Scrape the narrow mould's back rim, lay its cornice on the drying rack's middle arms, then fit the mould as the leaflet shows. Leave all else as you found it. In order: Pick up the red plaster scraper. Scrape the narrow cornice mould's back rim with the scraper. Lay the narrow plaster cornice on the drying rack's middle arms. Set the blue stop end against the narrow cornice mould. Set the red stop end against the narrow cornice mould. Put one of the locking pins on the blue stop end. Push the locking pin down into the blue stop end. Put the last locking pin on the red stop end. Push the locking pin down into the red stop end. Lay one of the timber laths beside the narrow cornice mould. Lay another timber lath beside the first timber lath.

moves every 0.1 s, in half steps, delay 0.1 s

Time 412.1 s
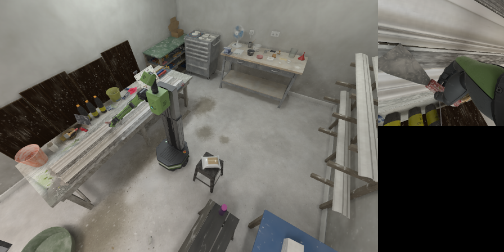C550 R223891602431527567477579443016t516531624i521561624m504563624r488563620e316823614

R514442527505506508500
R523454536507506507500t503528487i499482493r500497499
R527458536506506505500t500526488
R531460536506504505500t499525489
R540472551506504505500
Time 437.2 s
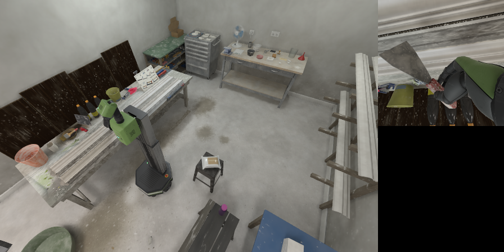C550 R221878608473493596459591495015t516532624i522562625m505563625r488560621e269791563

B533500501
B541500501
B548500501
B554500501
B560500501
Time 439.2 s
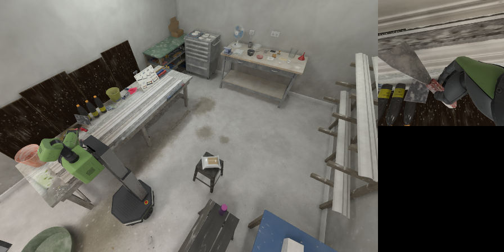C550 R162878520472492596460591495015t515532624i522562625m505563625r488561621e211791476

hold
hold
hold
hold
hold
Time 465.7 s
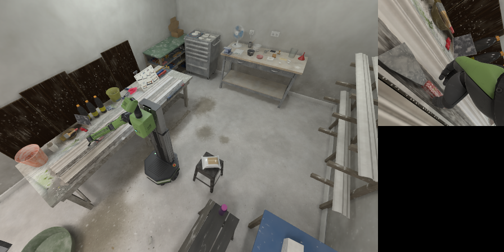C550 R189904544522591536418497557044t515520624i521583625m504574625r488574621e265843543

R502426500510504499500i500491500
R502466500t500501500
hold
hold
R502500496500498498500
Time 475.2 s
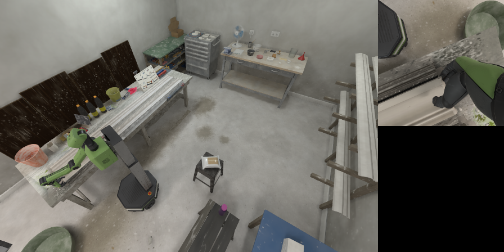C550 R147907414502561579498579439047t515520624i521583626m504581627r488574621e203849430

R510492527i500477496m501482495
R510494529506500498500i500475496m501481495
R510496529i500473495m501480494
Ri500472495m501479494
Ri500470494m501479494
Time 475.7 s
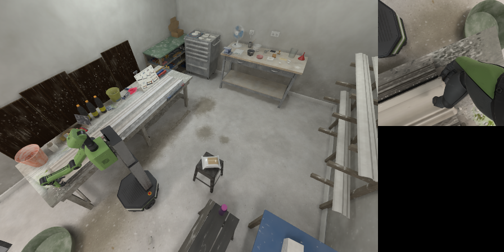C550 R147907414501561579497579439046t515520624i521583626m503579626r488574621e204850430

Ri500469493m501479493
Ri499468493m502479493
Ri499468492m502479493
Ri500467492
R509492535i501467491
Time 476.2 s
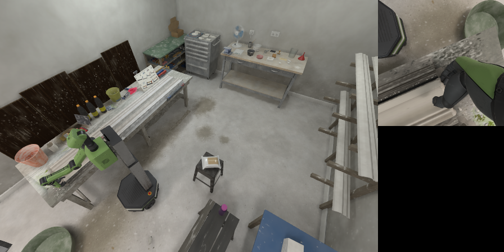C550 R147907414501561579497579439042t515520624i519579625m505575626r488574621e204850430

Ri501467491m500481493
R507494534i501467491
R502502528504502498500
R494506523502502498500i501468490
R486504519502500498500i501471490
R479498516500500498500i500475491m500491496
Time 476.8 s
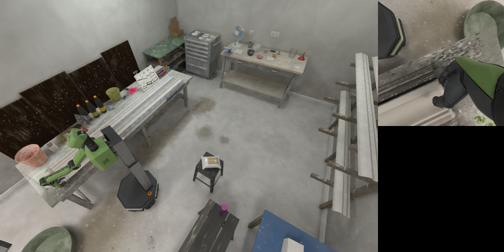C550 R146909413502562579497579438033t515520624i520570625m505566623r488574621e203848428

R475492518i499479492m500502501
R484488519i499482494m499514505
R499488530504500500500i499484495m499515506
R509490541506500501500i499484495
R518496551508498501500i498483495m500505501
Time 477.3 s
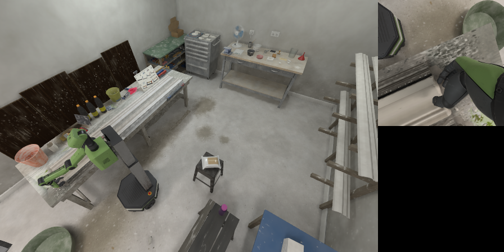C550 R142908414502562578497578438033t515520624i523568625m504569624r488574621e199843427

R520498550508498499500i498482495
Ri498482495m500501500
Ri499482495
hold
Ri499483495
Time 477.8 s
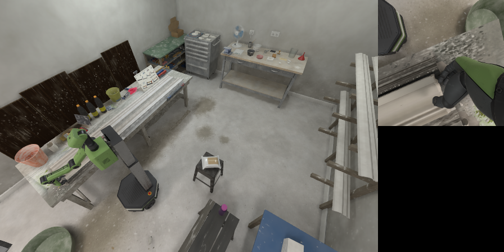C550 R145908418501560580497580440037t515520624i521571625m504574625r488574621e203849432

Ri499484496
hold
R502496518i500485496
hold
R506498524504500500500i500485496
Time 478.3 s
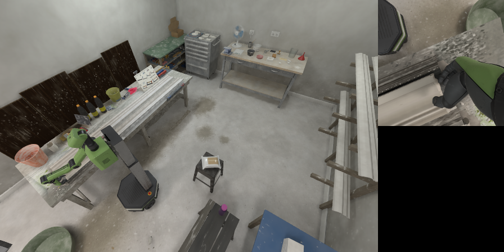C550 R145908419501559580497580441037t515520624i521571625m504574625r488574621e203849432

R513500533506500499500i499486496
R518502545508500497500i499485497
R522502552510500499500
R525500556510500499500
R525500558510500499500i501484497
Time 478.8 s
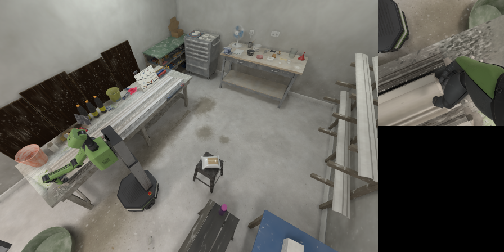C550 R148908424500557582496582443039t515520624i520574625m504574625r488574621e205852436

R520502552510500499500i501484497
R513502541
R506494524
R499482506502500496500
R493462491500500498500
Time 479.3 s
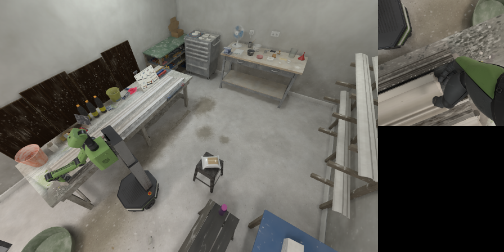C550 R150907429500554584496584446039t515520624i521574626m504574625r488574621e208856441

R492438477498500498500
R493424466496500500500i500506501
R493420462494498504500i500513503
R496440474494498504500i500513502
R499470490i500507501
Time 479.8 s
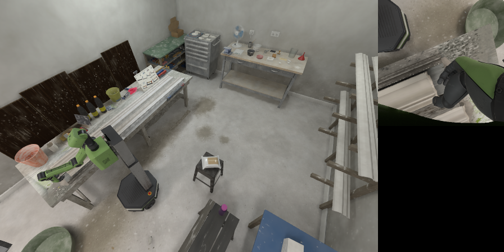C550 R148890421498558582495581442036t515520624i521569625m504574625r488574621e204852437

hold
hold
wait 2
R500498500
R500488500e500488500
R500474500e500472500
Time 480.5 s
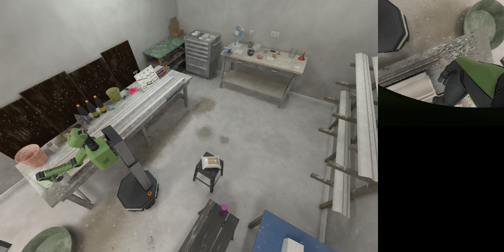C550 R148888420498558581495581442038t515520624i521573625m504574625r488574621e204851436

R500460500e500460500
R500452500e498456500
R500450500e498456500
R500458502e500458500
R500472502e502466502
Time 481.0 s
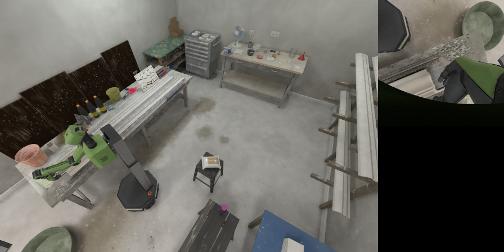C550 R148877420498558581495581442038t515520624i521573625m504574625r488574621e203841436

hold
hold
hold
hold
hold
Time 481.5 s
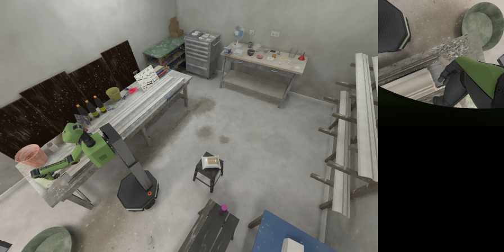C550 R148874420498558581495581442038t515520624i521573625m504574625r488574621e204837436

B499500501
B496500502
B492500503
B487500503
B483500504
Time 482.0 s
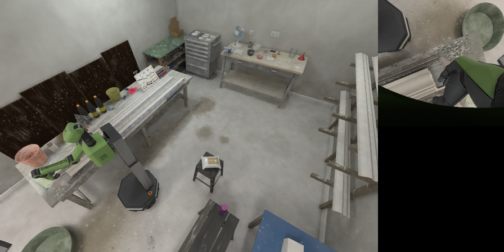C550 R149874421498558582495581442038t515520624i521573625m504574625r488574621e205836437

B479500506
B476500508
B473500510
B470500512
B466499512
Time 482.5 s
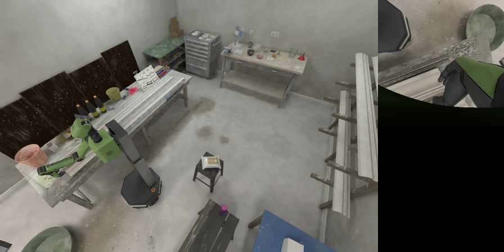C550 R159873427496558581496581442038t515520624i521573625m504574625r488574621e213836444

B462499512
B458499511
B455499511
B451499512
B448499513
